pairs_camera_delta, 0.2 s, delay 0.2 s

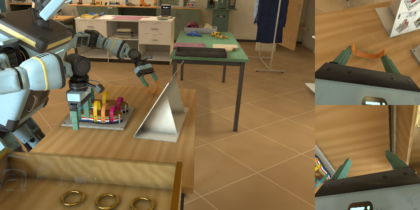R -278 56 1168, -1 93 36, -13 35 -93, 101. L -34 -131 1916, 51 84 -20, -68 25 -69, 86. Base. Camera 636, 2 -93 -35

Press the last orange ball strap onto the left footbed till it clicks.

R: position x=+0 y=+0 z=+0 | L: position x=-2 y=-24 z=-10 rotation rx=+6.4 ry=+3.6 rz=-1.0 grip=-13 | base forward=+0 left=+0 turn_left=+0.0
